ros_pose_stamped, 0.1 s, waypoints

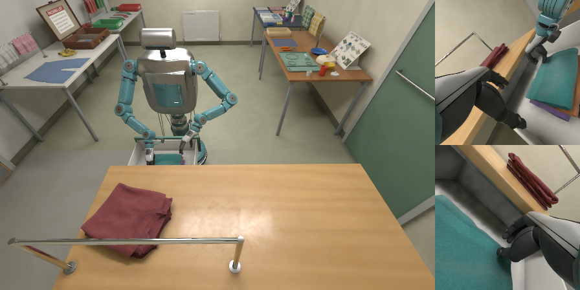R 584 -80 711, 18 1 -98, 98 2 18, 23, tips 15 28 124, 21 66 126, 4 66 126. L 510 154 818, 21 -14 -97, -80 54 -26, 88, tips 15 5 124, 21 -99 126, 4 -98 126. Base. Camera 1414 387 1793, -70 -2 -72, -2 100 -1
right_pose: {position: {x: 0.5837, y: -0.0797, z: 0.7107}, orientation: {x: 0.696, y: 0.712, z: 0.064, w: 0.061}}
right_gripper: {position: 0.0230}
right_thumb: {thumb_x: 0.0153, thumb_y: 0.0280, thumb_z: 0.1244}
right_index: {index_x: 0.0209, index_y: 0.0658, index_z: 0.1255}
right_middle: {middle_x: 0.0042, middle_y: 0.0661, middle_z: 0.1256}
left_pose: {position: {x: 0.5100, y: 0.1542, z: 0.8175}, orientation: {x: -0.466, y: 0.875, z: -0.114, w: 0.061}}
left_gripper: {position: 0.0880}
left_thumb: {thumb_x: 0.0151, thumb_y: 0.0047, thumb_z: 0.1245}
left_index: {index_x: 0.0214, index_y: -0.0987, index_z: 0.1259}
left_middle: {middle_x: 0.0038, middle_y: -0.0980, middle_z: 0.1257}
base: {forward: 0.0000, left: 0.0000, turn_left: 0.000}

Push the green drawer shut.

right_pose: {position: {x: 0.5838, y: -0.0795, z: 0.7107}, orientation: {x: 0.696, y: 0.712, z: 0.066, w: 0.063}}
right_gripper: {position: 0.0269}
right_thumb: {thumb_x: 0.0153, thumb_y: 0.0254, thumb_z: 0.1244}
right_index: {index_x: 0.0209, index_y: 0.0680, index_z: 0.1254}
right_middle: {middle_x: 0.0042, middle_y: 0.0682, middle_z: 0.1255}
left_pose: {position: {x: 0.5106, y: 0.1537, z: 0.8178}, orientation: {x: -0.472, y: 0.872, z: -0.113, w: 0.061}}
left_gripper: {position: 0.0879}
left_thumb: {thumb_x: 0.0152, thumb_y: 0.0046, thumb_z: 0.1245}
left_index: {index_x: 0.0213, index_y: -0.0987, index_z: 0.1260}
left_middle: {middle_x: 0.0038, middle_y: -0.0982, middle_z: 0.1257}
base: {forward: -0.0005, left: 0.0005, turn_left: 0.000}
